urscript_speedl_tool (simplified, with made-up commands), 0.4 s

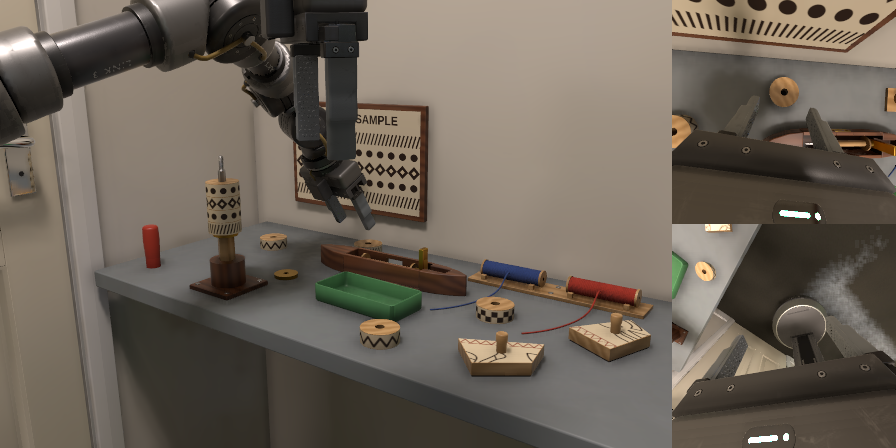R -12 66 548, 0 100 0, 24 0 -97, 110. L 26 292 1159, 38 87 33, 66 0 -75, 66. Base. Camera 366, -1 25 97, 100 2 0

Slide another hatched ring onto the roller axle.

right: speedl(in_tool([0.000, 0.000, 0.000, 0.00, 0.00, 0.00]), a=5)
right: rq_move(0)
left: speedl(in_tool([0.000, 0.000, 0.130, 0.00, -0.01, 0.00]), a=5)
left: rq_move(101)
set_base([0.000, 0.000, 0.000])
